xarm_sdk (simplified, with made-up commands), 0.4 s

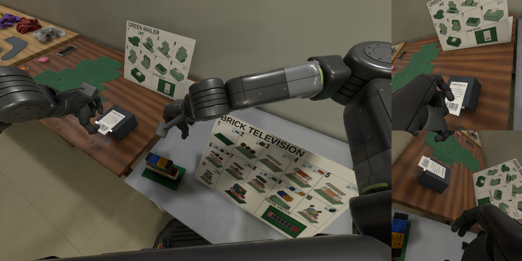R 385 32 229, 2 1 -100, 80 60 2, 46, tips 15 16 124, 24 77 126, 7 77 125, -10 40 66, -21 39 60. L 408 265 261, -1 -7 -100, -99 -11 2, 28, tips 16 -17 107, 17 -76 108, 6 -44 74, -10 -40 66, -21 -39 59. Base. Camera 84 -3 635, 58 -4 -81, -7 -100 0
right.set_servo_cartesian([385.1, 32.3, 228.7, 178.8, -0.1, 126.9])
right.set_gripper_position(411)
right.move_thumb(15.2, 15.9, 124.1)
right.move_index(23.6, 77.4, 125.8)
right.move_middle(6.7, 77.4, 125.3)
right.move_ring(-10.1, 40.0, 65.8)
right.move_little(-20.9, 38.7, 59.7)
left.set_servo_cartesian([407.7, 265.4, 260.6, 178.9, -3.8, -83.5])
left.set_gripper_position(244)
left.move_thumb(16.0, -17.5, 106.9)
left.move_index(16.6, -76.4, 107.7)
left.move_middle(6.1, -43.7, 74.1)
left.move_ring(-9.9, -40.2, 65.9)
left.move_little(-21.3, -38.6, 59.2)
base.move(0.0, 0.0, 0.0)

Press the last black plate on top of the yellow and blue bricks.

right.set_servo_cartesian([429.7, -17.1, 253.0, 178.9, 0.0, 113.2])
right.move_thumb(15.4, 15.9, 124.0)
right.move_index(23.4, 77.0, 125.1)
right.move_middle(6.7, 77.3, 125.3)
right.move_little(-21.1, 39.3, 59.5)
left.set_servo_cartesian([472.5, 176.0, 205.4, 177.8, -10.2, -71.1])
left.set_gripper_position(245)
left.move_thumb(15.9, -17.7, 107.0)
left.move_index(16.8, -77.2, 107.5)
left.move_middle(6.1, -43.8, 73.6)
left.move_ring(-9.9, -40.1, 65.5)
left.move_little(-20.6, -38.8, 58.7)
base.move(-0.1, 0.1, 0.0)
